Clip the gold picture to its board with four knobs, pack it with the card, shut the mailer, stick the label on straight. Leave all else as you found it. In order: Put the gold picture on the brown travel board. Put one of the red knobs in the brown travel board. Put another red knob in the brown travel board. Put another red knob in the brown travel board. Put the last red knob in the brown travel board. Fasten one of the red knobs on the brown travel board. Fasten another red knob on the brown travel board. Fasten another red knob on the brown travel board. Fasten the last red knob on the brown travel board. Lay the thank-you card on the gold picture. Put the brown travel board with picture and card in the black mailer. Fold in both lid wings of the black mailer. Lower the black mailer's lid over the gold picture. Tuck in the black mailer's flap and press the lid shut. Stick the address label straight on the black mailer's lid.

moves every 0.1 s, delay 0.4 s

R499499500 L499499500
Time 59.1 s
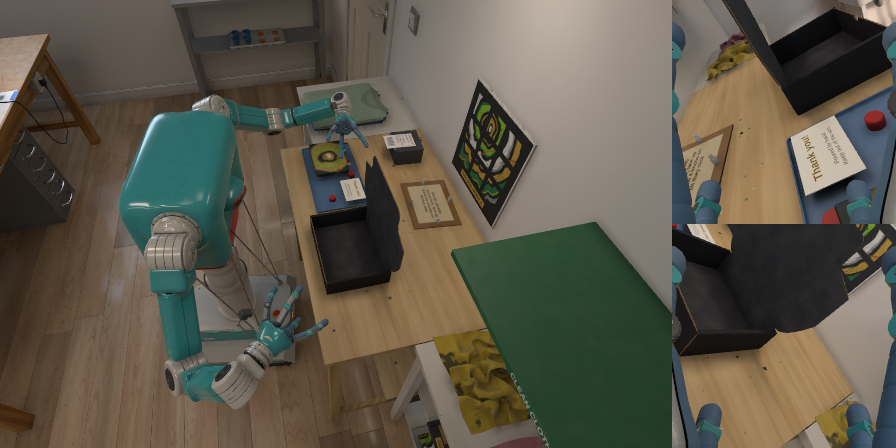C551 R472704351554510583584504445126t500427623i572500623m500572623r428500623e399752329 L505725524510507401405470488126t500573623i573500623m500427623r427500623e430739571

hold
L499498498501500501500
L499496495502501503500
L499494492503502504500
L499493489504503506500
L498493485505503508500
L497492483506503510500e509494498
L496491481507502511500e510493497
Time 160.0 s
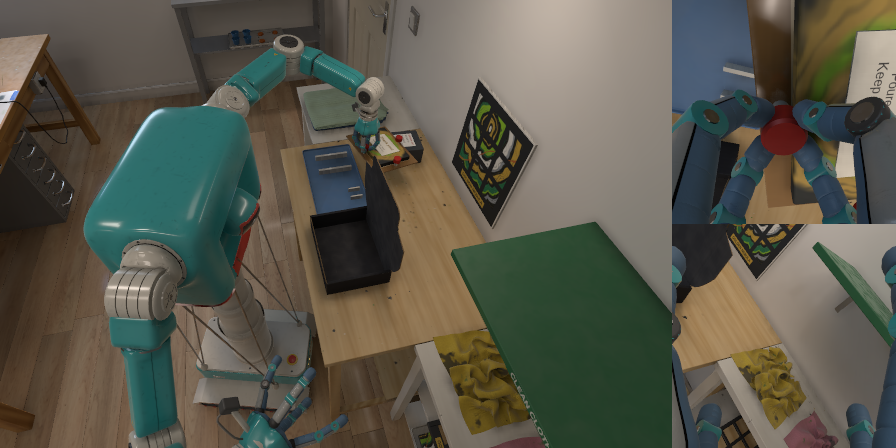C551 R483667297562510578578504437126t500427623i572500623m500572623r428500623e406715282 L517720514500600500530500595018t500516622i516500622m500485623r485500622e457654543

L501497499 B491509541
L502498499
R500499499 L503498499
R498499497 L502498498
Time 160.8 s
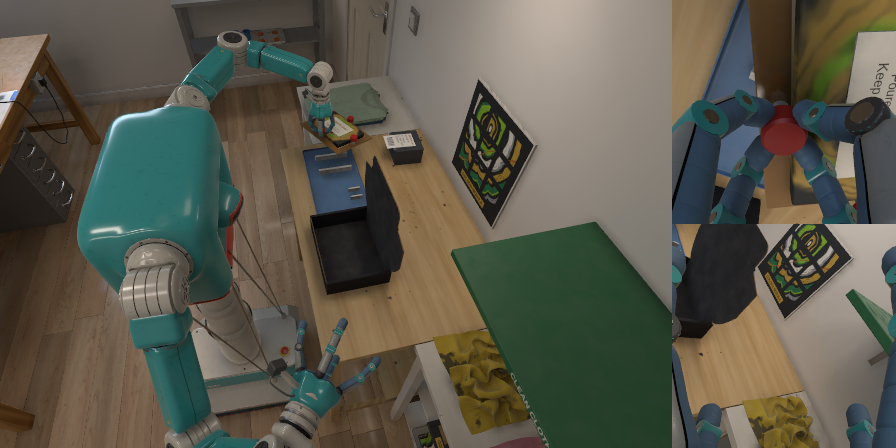C551 R495667315544510589589505455126t500427623i572500623m500572623r428500623e424715284 L482720535499600500509500600018t500516622i516500623m500485623r485500622e412654550

hold
hold
hold
Lt500469474i457499461
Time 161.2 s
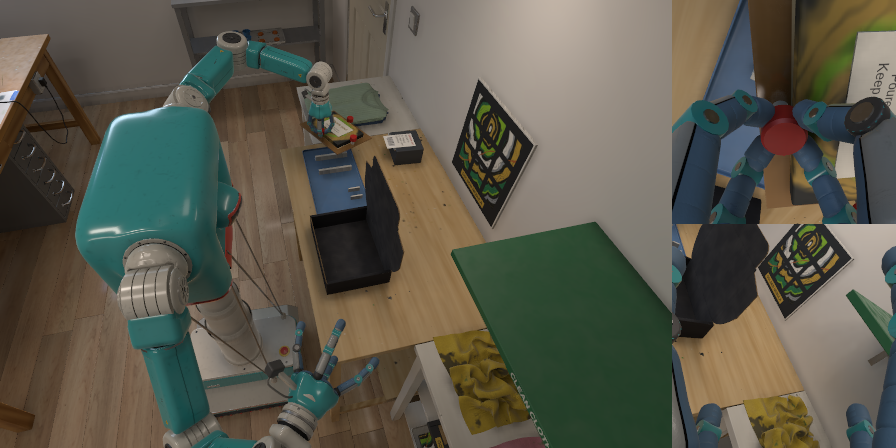C551 R495667315544510589589504456126t500427623i572500623m500572623r428500623e424715284 L481720534500600500508500600018t500516622i516500623m500485623r485500622e412654550

hold
hold
R500498502500500501500
R502498506501499503500
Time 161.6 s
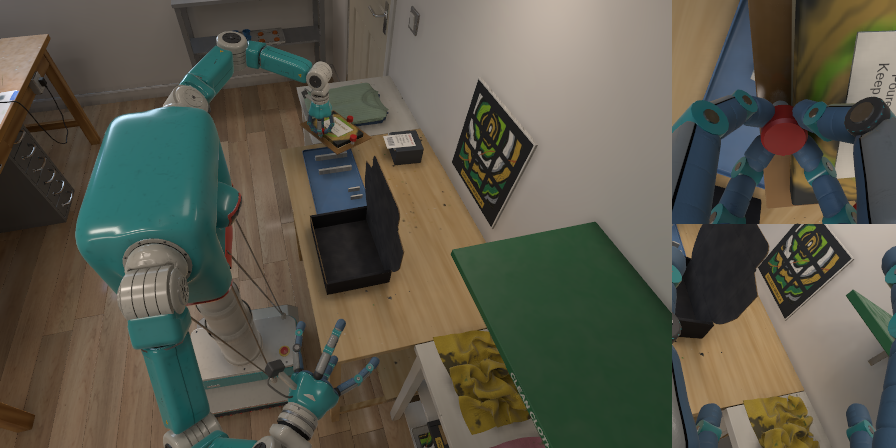C551 R494667315544510589589504456126t500427623i572500623m500572623r428500623e424715284 L481720534500600500508500600018t500516622i516500623m500485623r485500622e412654550

R504497510502497505500
R506496514502496506500e513498501
R508495519501496509500e517497502
R509495524501496511500e519495502
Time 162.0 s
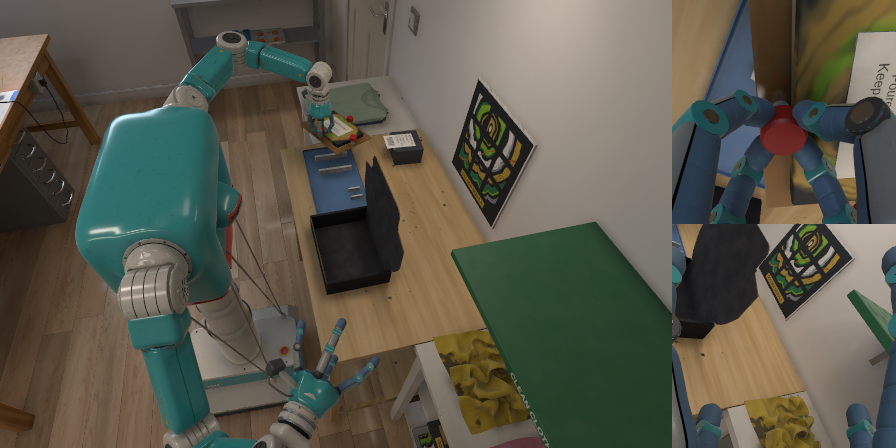C551 R495667315544510589590506456126t500427623i572500623m500572623r428500623e424715284 L481720534500600500508500600018t500516622i516500623m500485623r485500622e412654550

R510495528502495513500e521494502
R510494532501494515500e524492502
R509493535500494517500e527489502
R508493538499495518500e528488502
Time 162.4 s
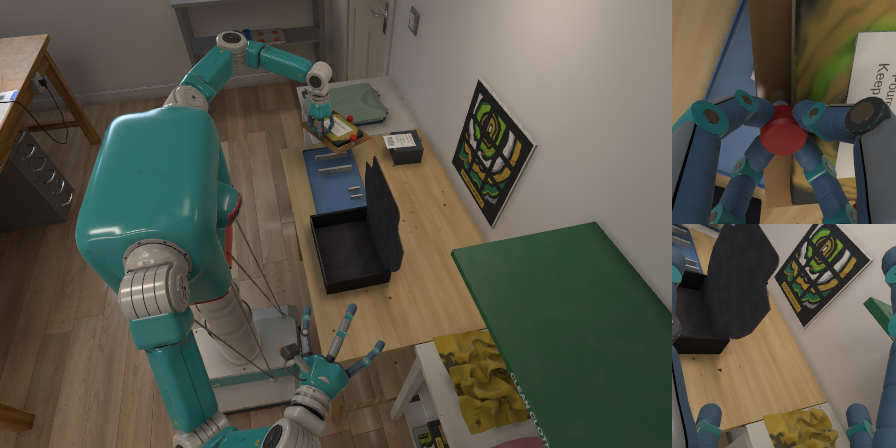C551 R498666323537513592590518461126t500427623i572500623m500572623r428500623e429713284 L481720534500600500508500600018t500516622i516500623m500485623r485500622e412654550

R507494541498496520500e529486503
R505494543496496521500e531483504
R502495544494497522500e531480505 Li457499462r542499456
R501497544492499523500
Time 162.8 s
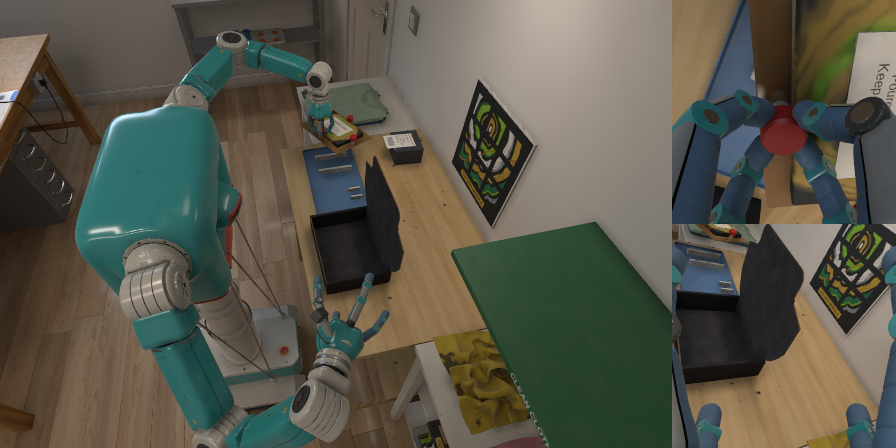C551 R502664338525519595586540469126t500427623i572500623m500572623r428500623e440709285 L481720534500600500508500600018t500516622i516500623m500485623r485500622e412654550

R499499543491501523500
R498501541489504523500
R496503539487507523500e528471506
R495505536486509523500e525469504
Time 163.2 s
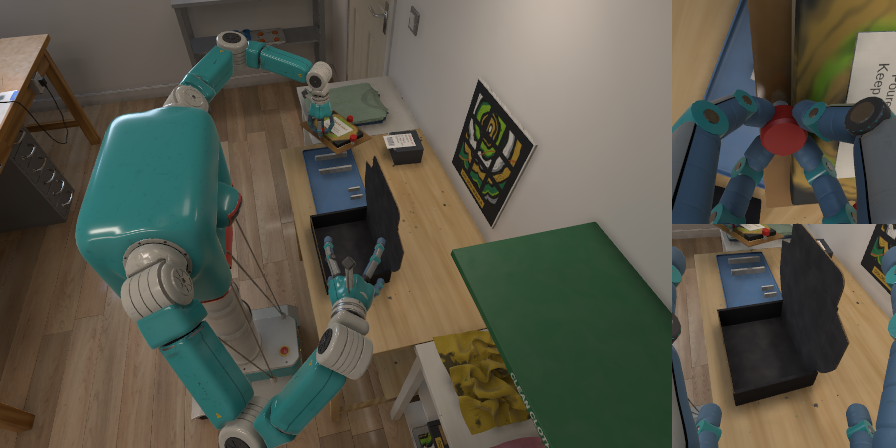C551 R504663357512532594570564469126t500427623i572500623m500572623r428500623e454702286 L481720534500600500508500600018t500516622i516500623m500485623r485500622e412654550

R495508532486512522500e523467505
R497510527485515520500e521466507
R498512522485517518500e518465506
R499513517485520517500e515463505
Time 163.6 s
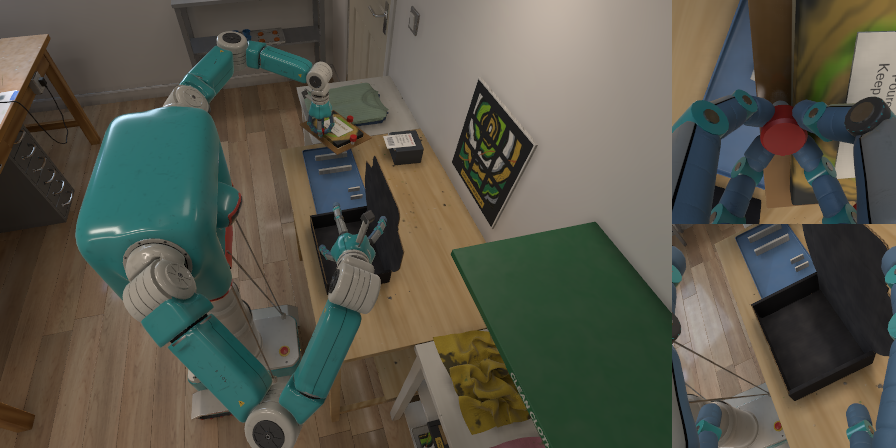C551 R503665375503551586542577452126t500427623i572500623m500572623r428500623e467690289 L481720534500600500508500600018t500516622i516500623m500485623r485500622e412654550

R500514511486523515500e512463505
R503513506487524513500e509464504
R505513501488526511500e506465502
R507512497489527509500e504466502
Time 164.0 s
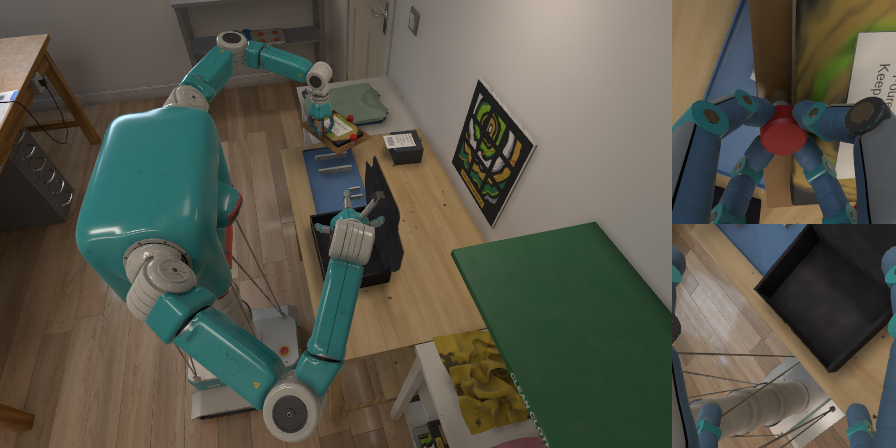C551 R503671386504570571504571430126t500427623i572500623m500572623r428500623e477674292 L481720535500600500508500600018t500516622i516500623m500485623r485500622e412654550

R508511493491528507500e502467502 Le499500501
R510508490492528505500e500468502
R511507487493527504500e498470500
R512505485495527503500e496471499 Li457499462r542499455
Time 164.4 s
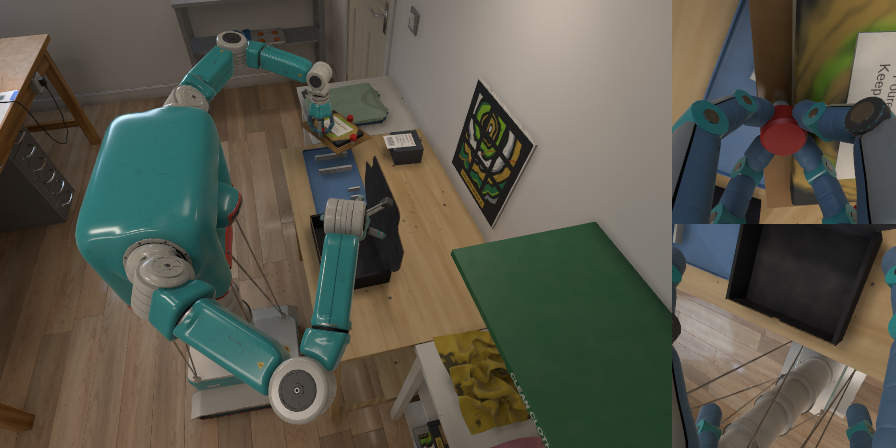C551 R505678388513584553464554424126t500427623i572500623m500572623r428500623e481658294 L481720535500600500508500600018t500516622i516500623m500484623r485500622e412654550

R511504483497526501500e495476499
R511502483498524500500e495478500 Li457499462r542499455
R510500483498523500500e495480500 Li457499462r542499455
R509499483499521499500e494482499 Li457499462r542499455
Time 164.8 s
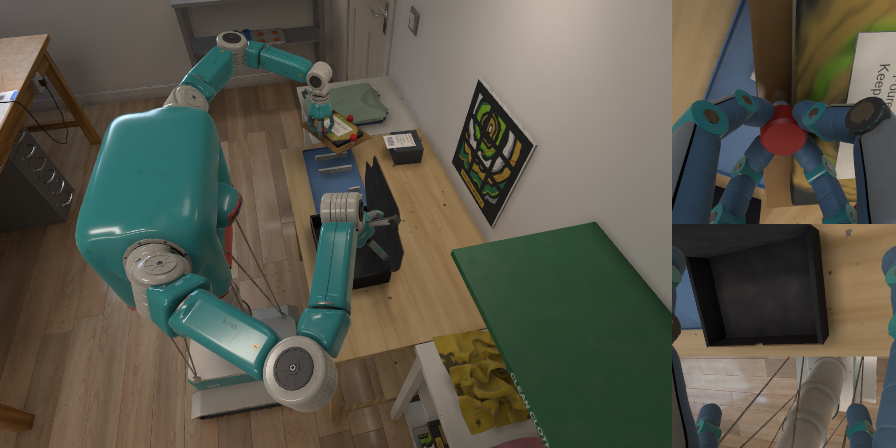C551 R511683382525591534427541445126t500427623i572500623m500572623r428500623e481641295 L481720534500600500508500600018t500516622i516500623m500485623r485500622e412655550

R508499484500519499500e494484499 Li457499462r542499455
R507498485500516499500e495487499 Li457499462r542499455
R506498487500513498500e495489498 Li457499462r542499455
R505498490500511498500e496491499 Li457499463r542499455
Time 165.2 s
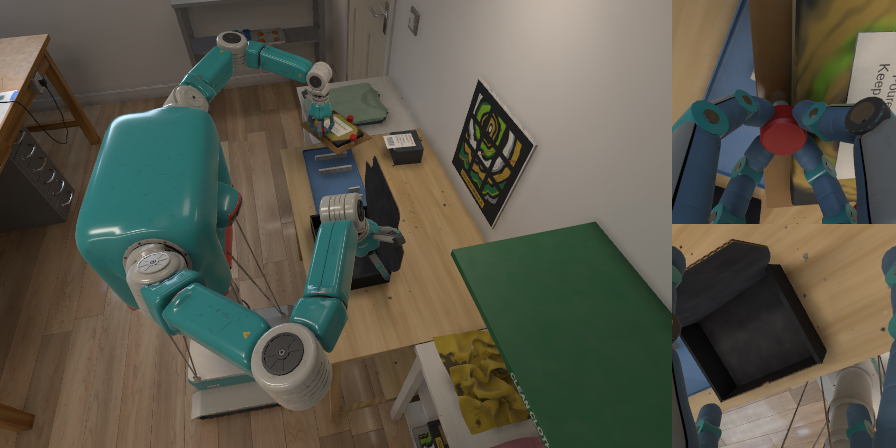C551 R516684375534591522414540469126t500427623i572500623m500572623r428500623e479634294 L481720534500600500508500600018t500516622i516500623m500484623r485500622e412655550

R503498492501509499500e497494500 Li457499463r542499455
R501498494501506500500e498496499 Li457499462r542499455
R500498497 Li457499462m501543459r542499455
Li457499462r542499455
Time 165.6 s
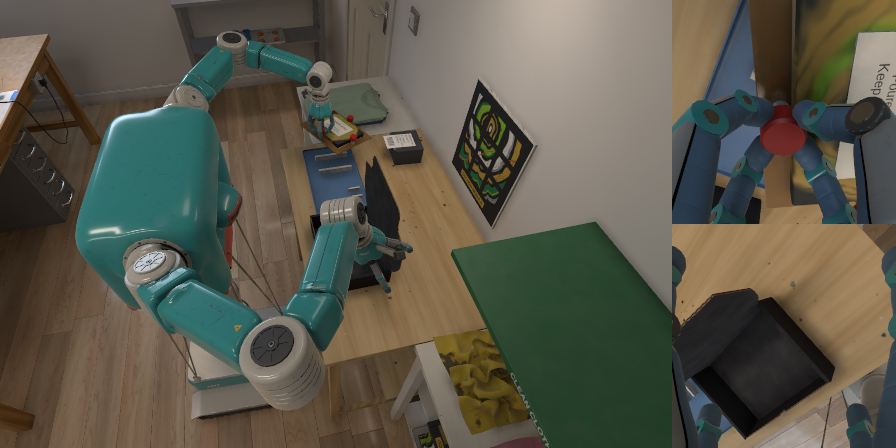C551 R519684369540591514410541490126t500427623i572500623m500572623r428500623e476628294 L481720534500600500508500600018t500516622i516500623m500484623r485500622e412654550

Li457499462r542499455
Li457498462r542499455
Li457498462m501543459r542499455
Li457498462m501543459r542499455
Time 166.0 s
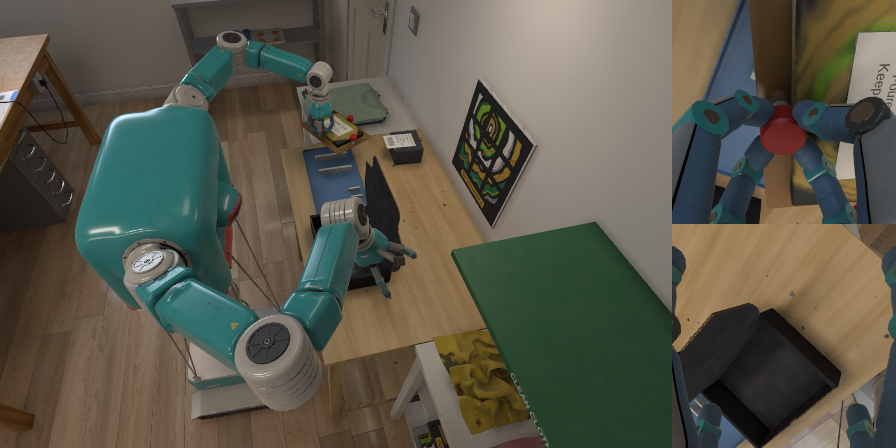C551 R520683367541590512409542497126t500427623i572500623m500572623r428500623e475626293 L481720534500600500509500600018t500516622i517500623m500484623r485500622e412654550

Li457498462m501543459r542499455
R498498499 Li457498462m501543459r542499455
R498497499 Li457498462m501543459r542499455
R498497499500500499500 Li457498462m501543459r542499455
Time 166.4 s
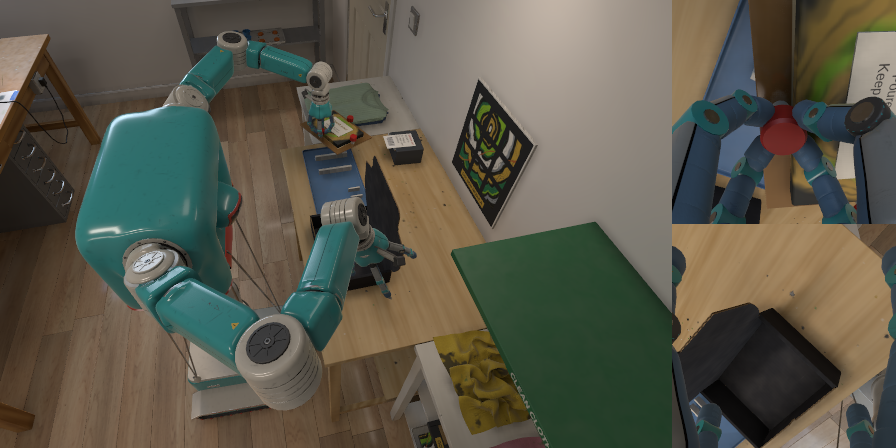C551 R520683367541590512409542497126t500427623i572500623m500572623r428500623e475626293 L481720534500600500509500600018t500516622i517500623m500484623r485500622e412654550

Li457498463m501543459r542499455
R499499500 Li457498463m501543459r542499455
L499498499i457498463m501543459r542499455
L493499485i457498462m501543459r542499455
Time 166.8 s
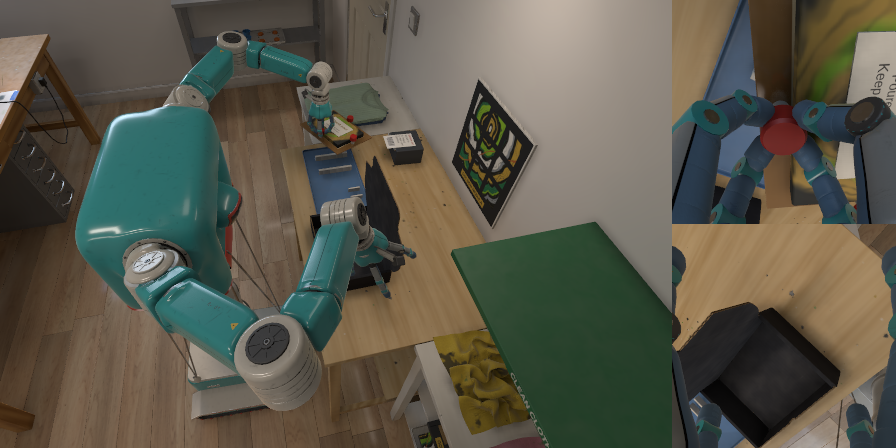C551 R520683367541590512409542497126t500427623i572500623m500572623r428500623e475625293 L481720534500600500509500600018t500516622i517500623m500484623r485500622e412654550

L486502465500502499500i457498462m501543459r542499455
L482503453500503499500i457498462m501543459r542499455
L482502451i457498463m501543459r542499455
L483502451501502500500i457498463m501543459r542499455
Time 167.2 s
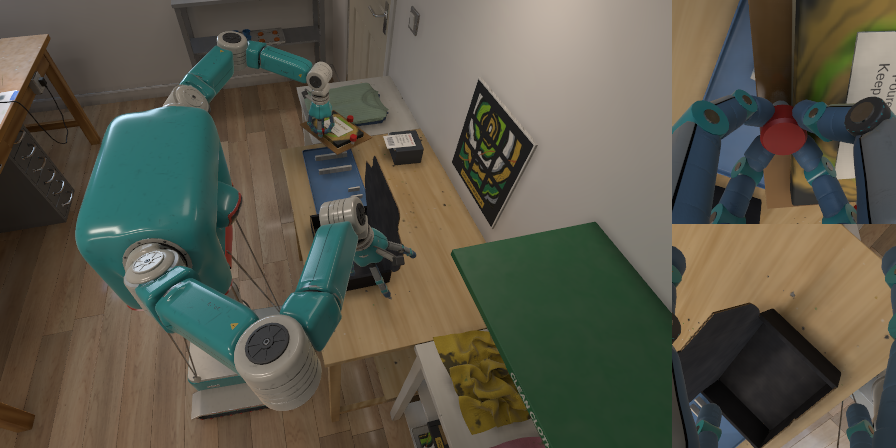C551 R520683367542590512409542497126t500427623i572500623m500572623r428500623e475625293 L481720534500600500508500600018t500516622i517500623m500485623r485500622e412654550

L484502451501503500500i457498463m501543459r542499455
L485502450500504499500i457498463m501543459r542499455
L486501450500504499500i457498463m501543459r542499455
L488500450500504500500i457498463m501543459r542499455
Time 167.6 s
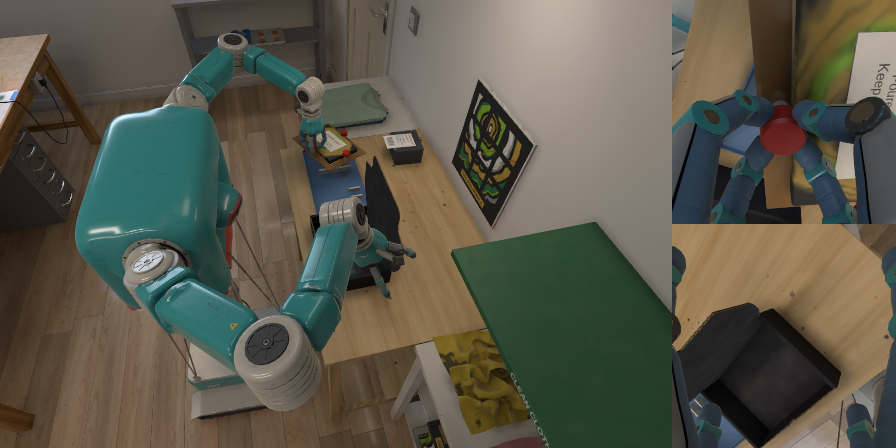C551 R520683367542590512409542497126t500427623i572500623m500572623r428500623e475625293 L474722513500600500511500599018t500516622i517500623m500484623r485500622e412656550

L491500449500504500500i457498463m501543459r542499455
L494500448500505499500i457498463m501543459r542498455e538516477
L497499449500506499500i457498463m501543459r542498455
L501499449500507499500i457498463m501543459r542498455
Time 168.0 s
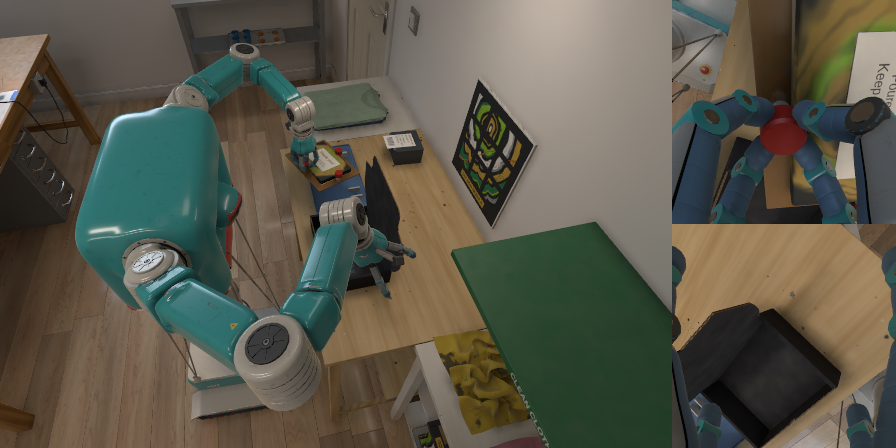C551 R520683367542590512409542497126t500427623i572500623m500572623r428500623e475625293 L468724491500600500517500598018t500516622i517500623m500484623r485500622e421662547

L505499449500508499500i457498463m501543459r542498455
L511499450500508499500i457498463m501543459r542498455
L516501452500509500500i457498463m501543459r542498455
L520503453500510500500i457498463m501543459r542498455
